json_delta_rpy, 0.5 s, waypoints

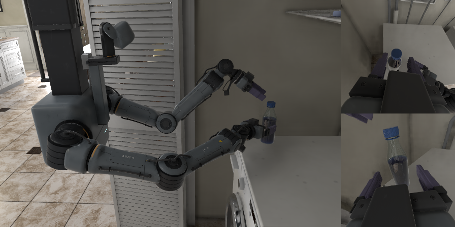R 785 120 957, 70 70 -14, 71 -71 0, 94. L 785 169 1086, 79 -23 -56, -30 -95 -2, 54. Base. Camera 391 -996 1502, -2 92 -39, 100 0 -4

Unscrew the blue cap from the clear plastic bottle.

{"right": {"position": {"x": 39.2, "y": 38.5, "z": -3.5}, "rotation": {"roll": -0.1, "pitch": 0.0, "yaw": 0.0}, "grip": 0.92}, "left": {"position": {"x": 40.0, "y": -9.7, "z": -28.7}, "rotation": {"roll": -0.1, "pitch": 3.2, "yaw": -20.6}}, "base": {"forward": 0.4, "left": 0.0, "turn_left": 0.0}}
